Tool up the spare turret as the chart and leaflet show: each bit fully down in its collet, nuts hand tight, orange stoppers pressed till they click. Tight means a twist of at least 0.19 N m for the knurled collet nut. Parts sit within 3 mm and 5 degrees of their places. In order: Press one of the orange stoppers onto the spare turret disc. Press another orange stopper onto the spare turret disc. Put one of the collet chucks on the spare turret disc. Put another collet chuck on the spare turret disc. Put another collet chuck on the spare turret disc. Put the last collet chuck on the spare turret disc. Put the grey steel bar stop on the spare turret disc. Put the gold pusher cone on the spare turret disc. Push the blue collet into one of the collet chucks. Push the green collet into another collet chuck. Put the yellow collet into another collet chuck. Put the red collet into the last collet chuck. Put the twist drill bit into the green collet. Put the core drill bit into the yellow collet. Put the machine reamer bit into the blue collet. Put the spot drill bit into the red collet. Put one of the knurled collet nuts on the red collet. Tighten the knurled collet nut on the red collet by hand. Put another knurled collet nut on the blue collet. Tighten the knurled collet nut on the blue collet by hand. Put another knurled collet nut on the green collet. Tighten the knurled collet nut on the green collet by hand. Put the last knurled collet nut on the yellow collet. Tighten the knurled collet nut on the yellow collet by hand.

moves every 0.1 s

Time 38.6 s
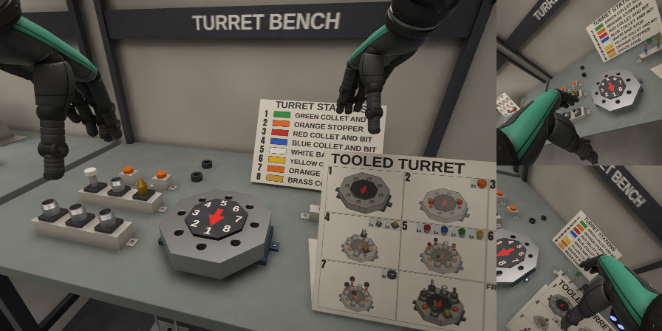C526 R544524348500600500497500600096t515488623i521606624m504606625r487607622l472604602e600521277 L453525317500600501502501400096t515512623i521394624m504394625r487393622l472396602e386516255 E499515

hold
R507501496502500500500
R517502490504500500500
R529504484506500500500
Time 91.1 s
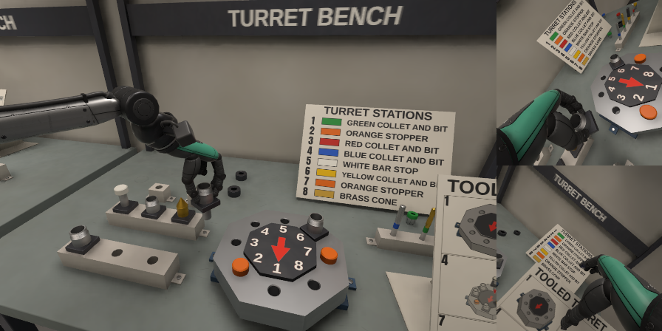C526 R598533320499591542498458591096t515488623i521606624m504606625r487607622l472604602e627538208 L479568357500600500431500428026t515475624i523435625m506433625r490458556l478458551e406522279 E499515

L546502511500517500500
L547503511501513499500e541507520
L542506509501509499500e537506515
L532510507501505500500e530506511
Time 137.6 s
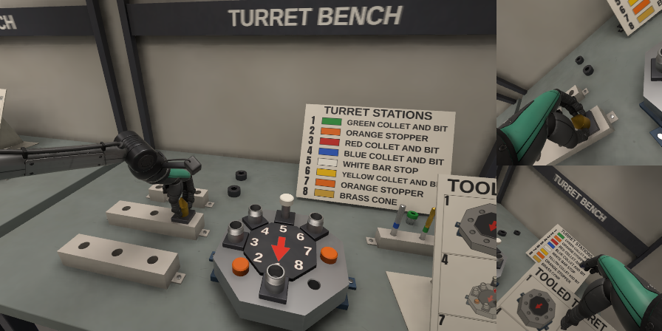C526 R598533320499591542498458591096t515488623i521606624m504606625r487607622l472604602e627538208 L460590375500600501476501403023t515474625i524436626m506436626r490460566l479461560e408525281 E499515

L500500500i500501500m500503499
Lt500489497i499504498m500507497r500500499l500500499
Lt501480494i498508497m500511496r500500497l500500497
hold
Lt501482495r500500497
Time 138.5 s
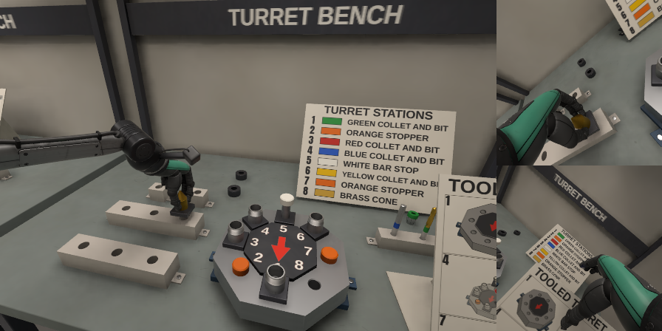C526 R598533320499591542498458591096t515488623i521606624m504606625r487607622l472604602e627538207 L460583375500600501476501403021t516472625i524437625m506436626r490460560l479459555e408524280 E499515

L507466494t502477492i498511496m499513494l500500498
L519465486500502500500t502476491m499514494r500499497l500500498e502481496
L529465479500506500500t502476492l500499498e504480496
L536467474500513500500e503485497
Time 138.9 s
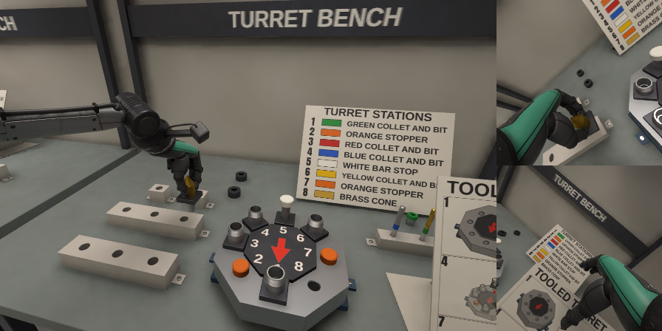C526 R598533320499591542498458591096t515488623i521606624m504606625r487607622l472604602e627538207 L469570369500600501470501405020t515472624i524438625m506437626r490459557l479459552e408517278 E499515

L538471471499516500500e502490497
L539469471500516500500r500499499l500499499e504487497
L541473469500515500500
L543477467499514500500
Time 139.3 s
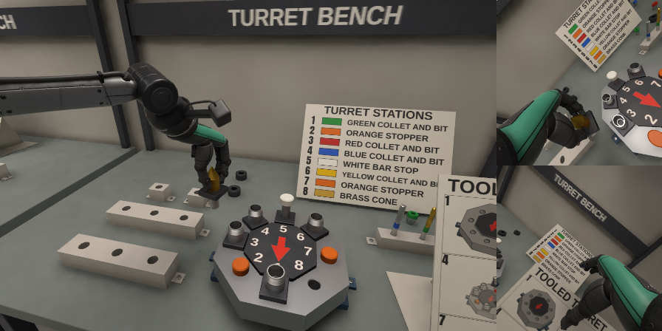C526 R598533320499591542498458591096t515488623i521606624m504606625r487607622l472604602e628538208 L485559356499600501450501414020t515472624i524438625m506437626r490459556l478458551e409512277 E499515

L545483466499513500500r499498499
L545490466500513500500e513493504
L545497466500514499500e514493504
L545502466499514499500
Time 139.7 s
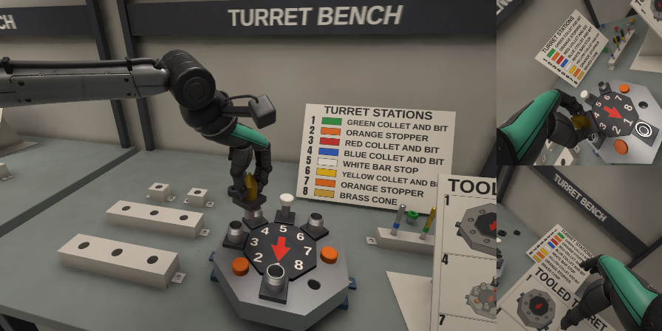C526 R598533320499591542498458591096t515488623i521606624m504606625r487607622l472604602e627538208 L504557342500600501434500425020t515472624i524438625m506437626r490457556l478458551e414509278 E499515

L544509467499514500500
L544515468500515500500
L542519469500515500500
L539521470500514499500e521506510
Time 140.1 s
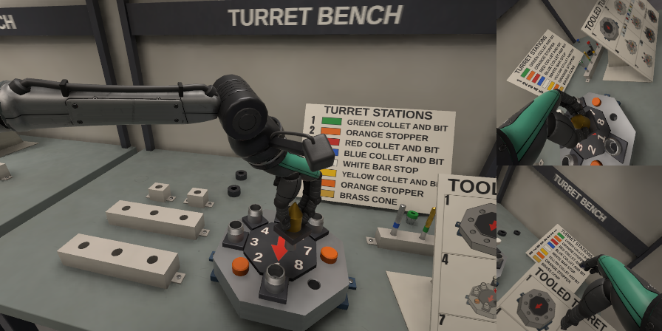C526 R598532320499591542498458591096t515488623i521606624m504606625r487607622l472604602e627538208 L522564328499600500419499441020t515472624i524438625m506437626r490457556l478458551e422511282 E499515

L532520476500511499500e517506508
L522520483500506499500e515504506
L512514490500503500500
L504508495
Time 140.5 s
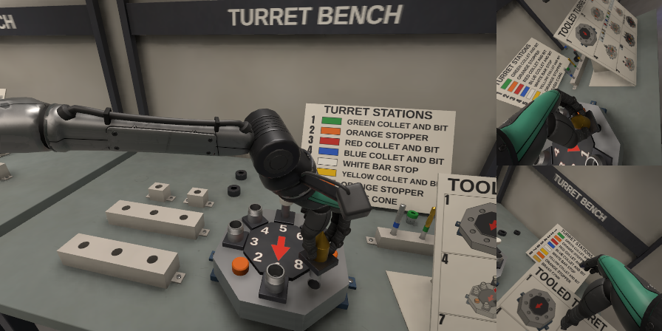C526 R598532320499591542498458591096t515488623i521606624m504606625r487607622l472604602e627538208 L531572322499600500414499448020t515472624i524438625m506437626r490457556l478458551e428513285 E499515

hold
L499498500
hold
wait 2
L500499499
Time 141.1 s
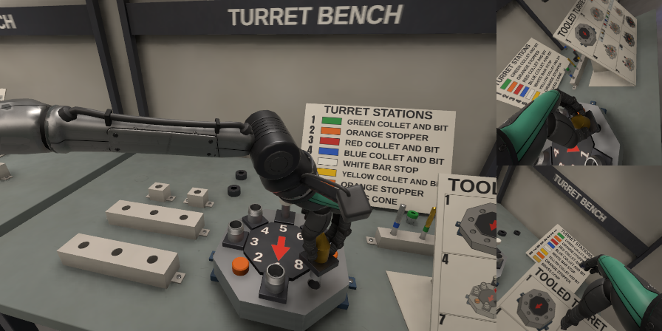C526 R598532320499591542498458591096t515488623i521606624m504606625r487607622l472604602e627538208 L531572322499600500415499448020t515472624i524438625m506437626r490457556l478458551e429513285 E499515

L499502499
L499504499501499499500
L499504499
L499504499
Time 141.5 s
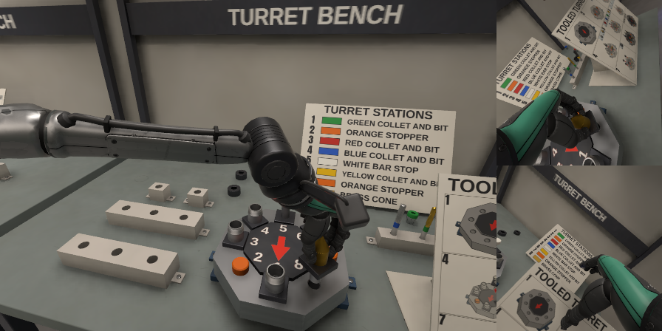C526 R598532320499591542498458591096t515488623i521606624m504606625r487607622l472604602e627538208 L530574322500600501415501447020t515472624i524438625m506437626r490457556l478458551e428513285 E499515

L500504499
L500504499
L500504499501500500500
L500504499
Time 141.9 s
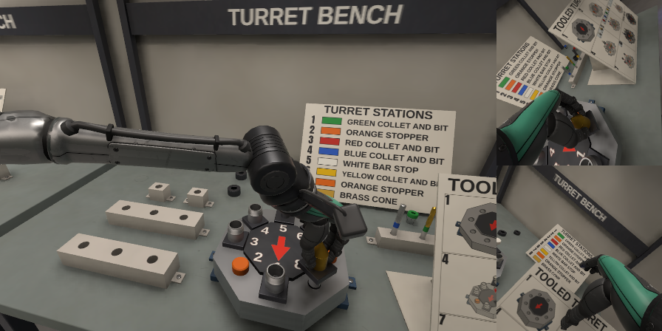C526 R598532320499591542498458591096t515488623i521606624m504606625r487607622l472604602e627538208 L530576322500600501415501447020t515472624i524438625m506437626r490457556l478458551e428514285 E499515

L500504500
L500504500
L500504500
L500504499
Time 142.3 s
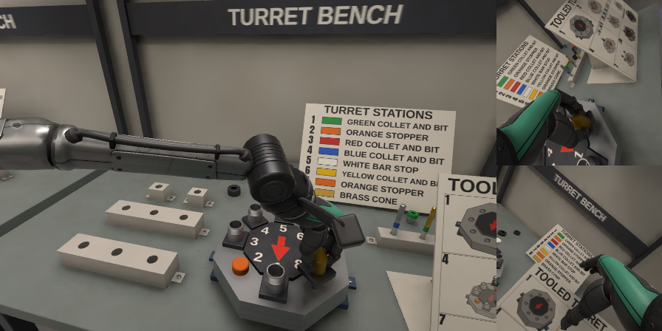C526 R598532320499591542498458591096t515488623i521606624m504606625r487607622l472604602e627538208 L530579322500600502415501447020t515472624i524438625m506437626r490457556l478458551e428515286 E499515

L499504499
L499504499
L500504500
L500504500
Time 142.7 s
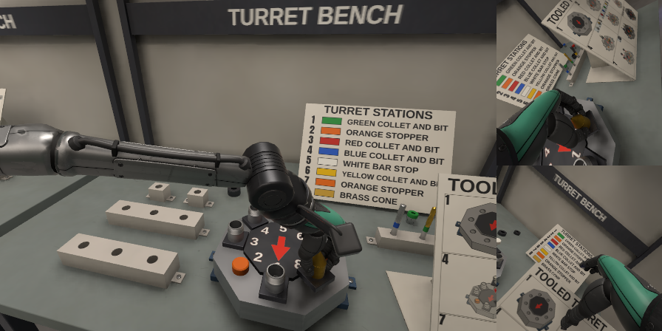C526 R598532320499591542498458591096t515488623i521606624m504606625r487607622l472604602e627538208 L530581322500600502415501447020t515472624i524438625m506437626r490457556l478458551e428516286 E499515

L500504499
L500504499
L500504499e501499500
L500504500e502499500
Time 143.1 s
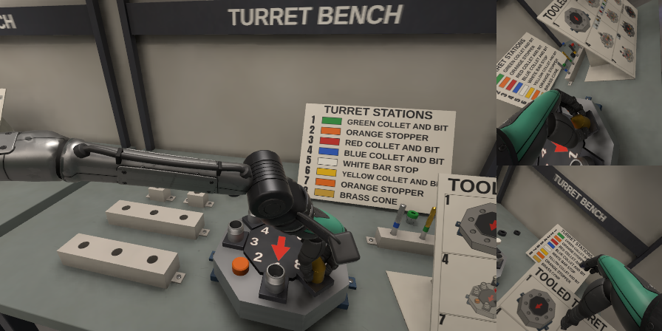C526 R598532320499591542498458591096t515488623i521606624m504606625r487607622l472604602e627538208 L530584322500600502415501447020t515472624i524438625m506437626r490457556l478458551e429517286 E499515

L500503500e501499500
L499503499
L500502499
hold
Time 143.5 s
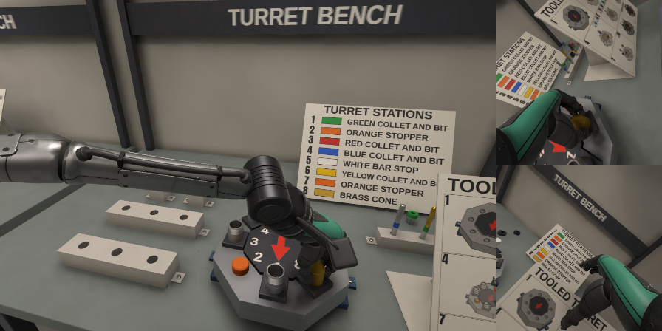C526 R598532320499591542498458591096t515488623i521606624m504606625r487607622l472604602e627538208 L530585322500600502415501447020t515472624i524438625m506437626r490457556l478458551e429517287 E499515

hold
hold
L500498500
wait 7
L500500500t501478493i499509498m499512495
Lt500490498i499504499m500506498
Lt500501500i499500500m501500500
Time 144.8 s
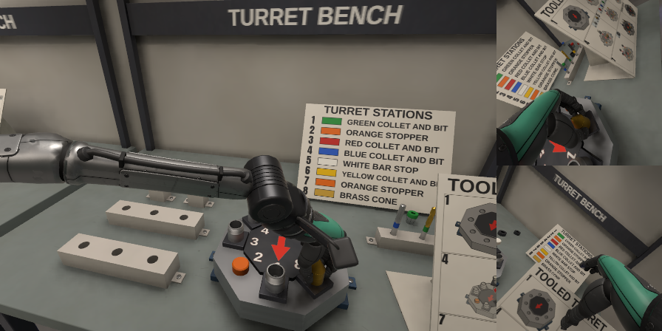C526 R598532320499591542498458591096t515488623i521606624m504606625r487607622l472604602e627538208 L531585322500600502415501447021t515473625i524437625m506437626r490457556l478458551e429517287 E499515

Lt500501500i500499500m501499500
Lt500501500i500498500m500498500
Lt500501500i500498500m500498500
Lt500503500i500496500m500496500
Lt500509499i500491500m500490499r500502504l501502503
L500499499t500508500i500490500m500490499r500501504l500501503
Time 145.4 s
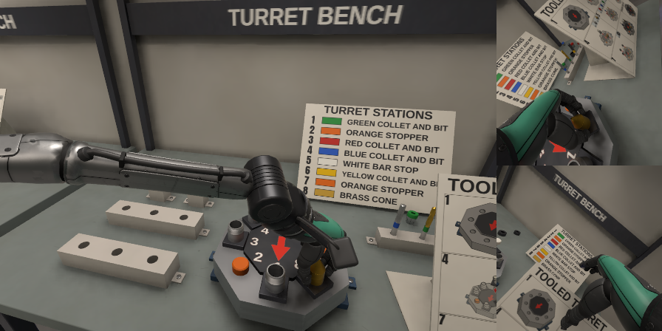C526 R598532320499591542498458591096t515488623i521606624m504606625r487607622l472604602e627538208 L530585322500600502415501447032t515478625i524432625m506431626r490458556l478458552e429517287 E499515

Lt500505500r500502507l500501504
Lm500498500l500501502
Lr500500504l501503504
R500499500 Lr500500502l501502503
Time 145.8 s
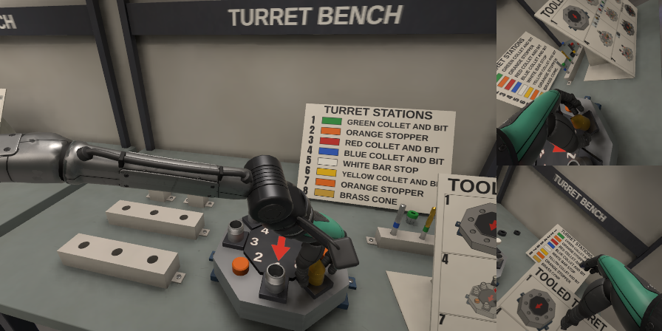C526 R598532320499591542498458591096t515488623i521606624m504606625r487607622l472604602e627538208 L531585322500600502415501447044t515483625i524424625m506424625r490459563l478460556e429517287 E499515

R500493500 L500491500r500500502l501501503
R499484499 L499479500r500500502
R499481499 L497468500500499500500r500500502
R499483500 L495462499500498500500l500500501e494486493
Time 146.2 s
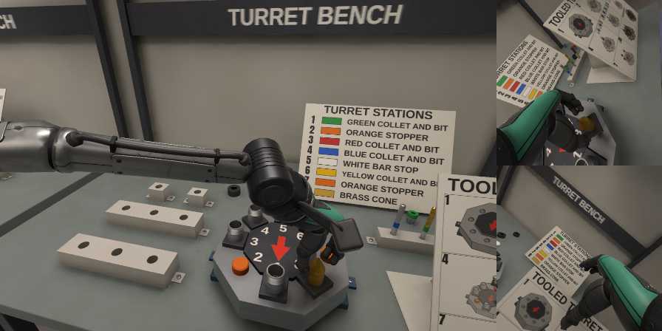C526 R598527320499591542498458591096t515488623i521606624m504606625r487607622l472604602e628538210 L530578322500600502415501447044t515483625i524424625m506424625r490459566l479461559e428515286 E499515

R500489500 L482462499500498500500e483483488
L465466498500497500500
L454475497500493500500
L451484497500488500500
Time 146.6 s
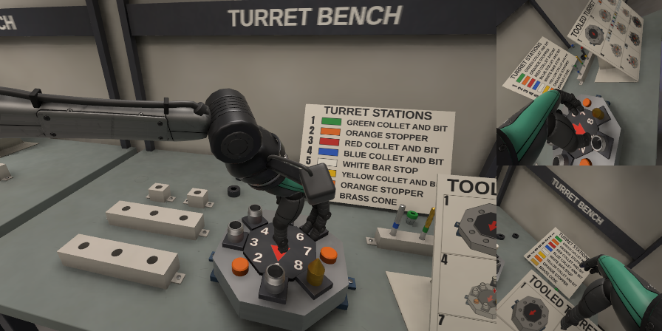C526 R598525320499591542498458591096t515488623i521606624m504606625r487607622l472604602e628537212 L520565322501600502418502443044t515483625i524424625m506424625r490459566l478461559e416509279 E499515

L450491497499484500500e462494475
R500500500 L448494497499483501500e463495472
L445496497499484501500e462500470
L442498497499485501500e460507468
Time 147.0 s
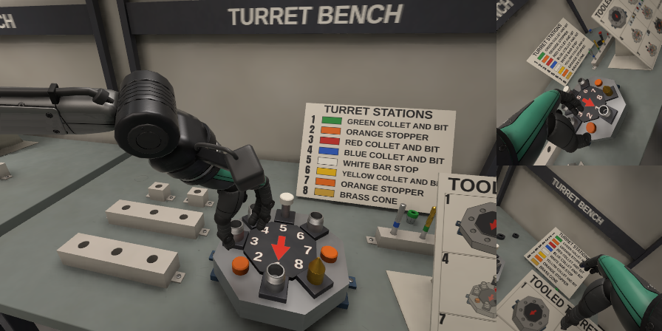C526 R598525320499591542498458591096t515488623i521606624m504606625r487607622l472604602e628537212 L496561320500600502434502425044t515483625i524424625m506424625r490459566l478461559e400508268 E499515

L441498497499486500500e463511467
L441499497499487501500e465515466
L442498497499487501500e467517464
L442499497499487501500e471520464
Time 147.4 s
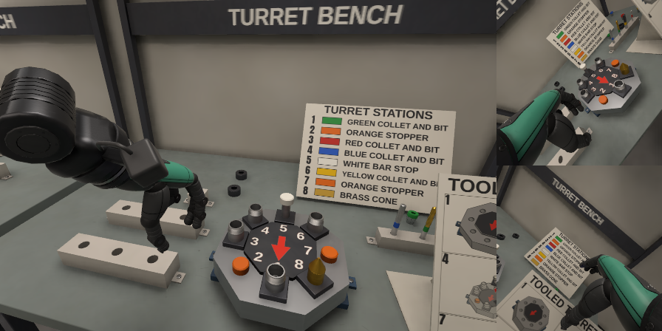C526 R598525320499591542498458591096t515488623i521606624m504606625r487607622l472604602e628537212 L472560319500600501450501414044t515483625i524424625m506424625r490459566l478461559e386514253 E499515

L442499497499488501500e473523463
L441499497499488501500e478525465
L441498497499487501500e480526464
L441499496499487501500e485526466
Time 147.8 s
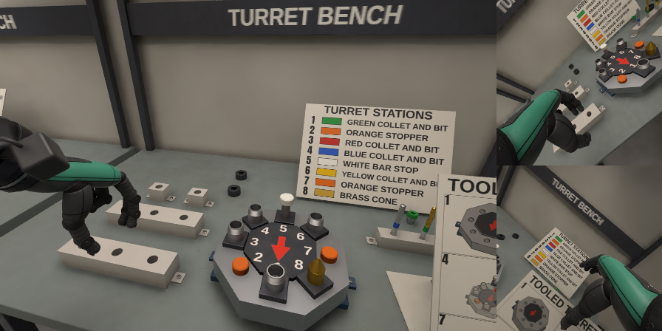C526 R598525320499591542498458591096t515488623i521606624m504606625r487607622l472604602e628537212 L448559318500600501466501406044t515483625i524424625m506424625r490459566l478461559e376524238 E499515

L441499497499487501500
L441499497499487501500
L442498497500488501500
L441499497500488501500
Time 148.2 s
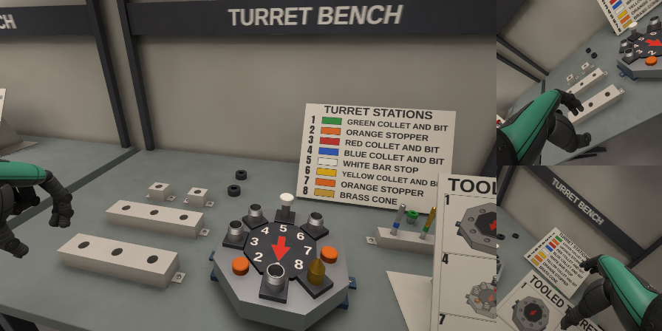C526 R598525320499591542498458591096t515488623i521606624m504606625r487607622l472604602e628537212 L424558317500600501483501401044t515483625i524424625m506424625r490459566l478461559e372535225 E499515

L442499497499487500500
L445499498499488500500
L455499498499490501500
L468499498500493501500
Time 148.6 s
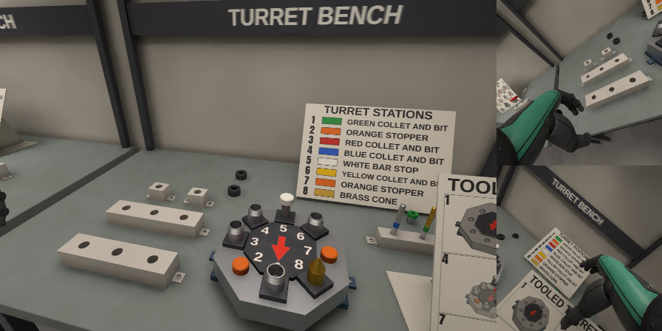C526 R598525320499591542498458591096t515488623i521606624m504606625r487607622l472604602e628537212 L402557316501600500499500400044t515483625i524424625m506424625r490459566l478461559e372542218 E499515

L483499499500496501500
L493499500
hold
hold
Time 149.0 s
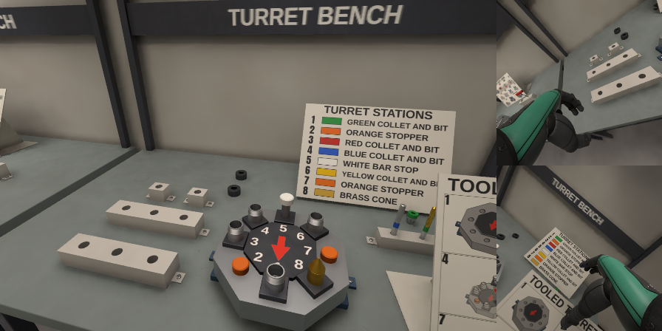C526 R598525320499591542498458591096t515488623i521606624m504606625r487607622l472604602e628537212 L397557315500600500503500400044t515483625i524424625m506424625r490459566l478461559e372543217 E499515

hold
Rm500497500
Ri498500500m500480498r500487501l500497502
Ri496500500m500453483r500460494l502476507
Ri495500500m502444459r502439468l506444494
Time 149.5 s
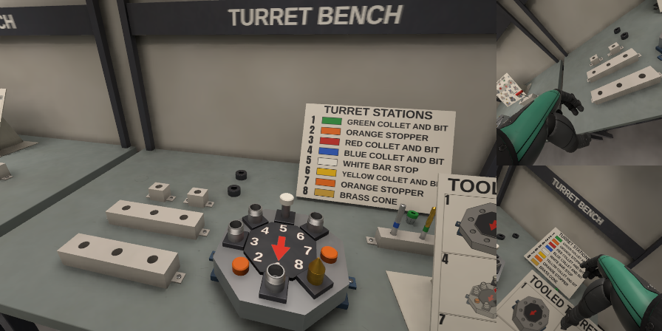C526 R598525320499591542498458591086t515488623i518605624m504571617r487579620l473590608e628537212 L397557316500600500503500400044t515483625i524424625m506424625r490459566l478461559e372543217 E499515

Rm502460454r503448451l507439465
Ri498500500m502484466r502475452l504461454
Rr501495473l502490464
Rl500500488
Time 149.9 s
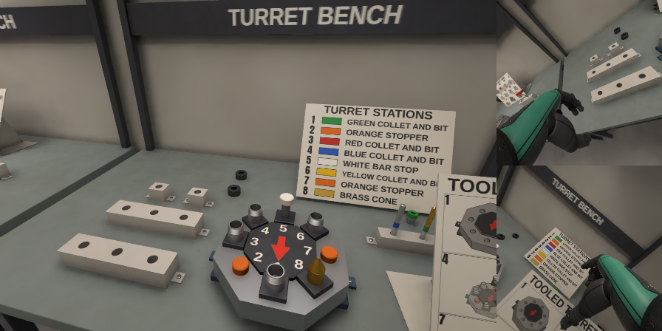C526 R598525320499591542498458591072t515488623i516605624m506544575r490540567l478539563e628537212 L397557316500600500503500400044t515483625i524424625m506424625r490459566l478461559e372543217 E499515

Rl501500498
Rl501500498 B500499500
Rl501500498 B498497501
B497493502
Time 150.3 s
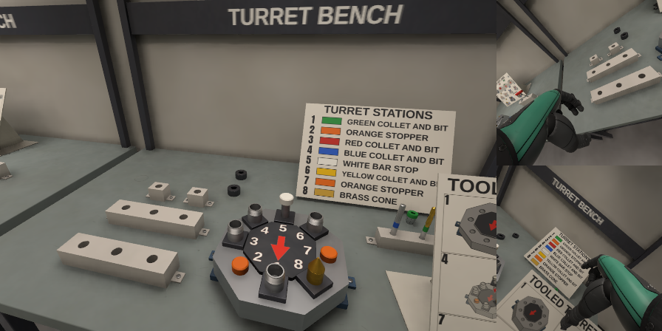C526 R598525320499591542498458591072t515488623i516605624m506544574r490540566l479538561e628537212 L397557315500600500503500400044t515483625i524424625m506424625r490459566l478461559e372543217 E499515

Rl500500499 B495490503
B494486504
B493483505
Rl500501499 B492480506
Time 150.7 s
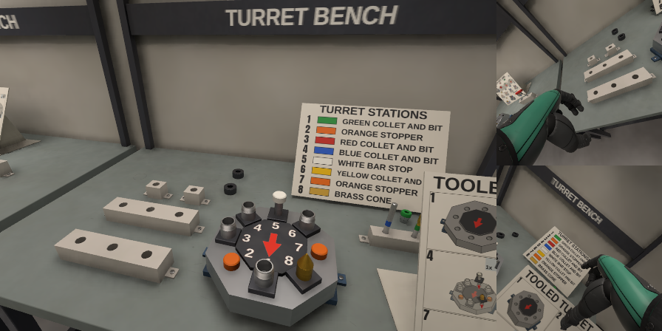C526 R598525320499591542498458591072t515488623i516605624m506544574r490540566l479538560e627537212 L397557316500600500503500400044t515483625i524424625m506424625r490459566l478461559e371543218 E499515

B490477507
B488474509
B487471509
B486468510
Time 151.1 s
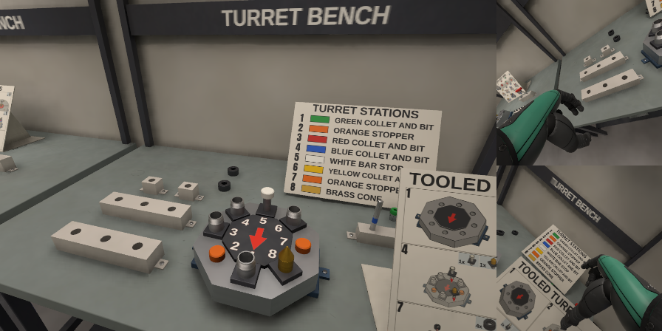C526 R598525320499591542498458591072t515488623i516605624m506544574r490540566l479539560e627537213 L397557316500600500503500400044t515483625i524424625m506424625r490459566l478461559e370543218 E499515

B485465511
B484462512
B483460512
B482458512
